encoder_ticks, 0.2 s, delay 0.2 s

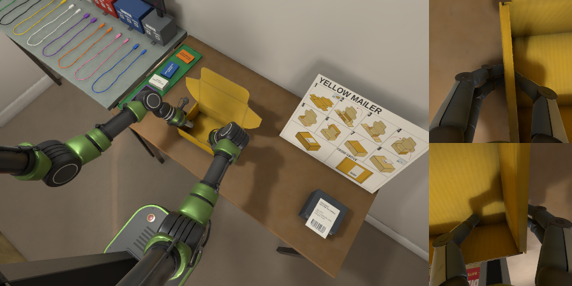R joints -11 19 62 33 -76 93, 574 -86 829, 3 -12 -99, 0 -99 12, 73, tips 0 -46 146, 12 44 147, -12 44 147. L joints -3 10 71 42 -65 63, 608 134 829, 46 3 -89, -11 -99 -9, 4, tips 0 22 144, 12 -1 140, -12 3 145. Torso joints 746. Base. Camera 291 -267 1757, 29 24 -93, 59 -80 -2
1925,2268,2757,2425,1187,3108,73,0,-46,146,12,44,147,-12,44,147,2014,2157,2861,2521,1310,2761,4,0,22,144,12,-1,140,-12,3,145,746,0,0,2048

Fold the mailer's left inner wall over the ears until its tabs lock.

1927,2267,2761,2427,1130,3125,73,0,-46,146,12,44,147,-12,44,147,2007,2149,2869,2514,1332,2791,1,0,9,140,12,7,135,-12,23,131,746,0,0,2048
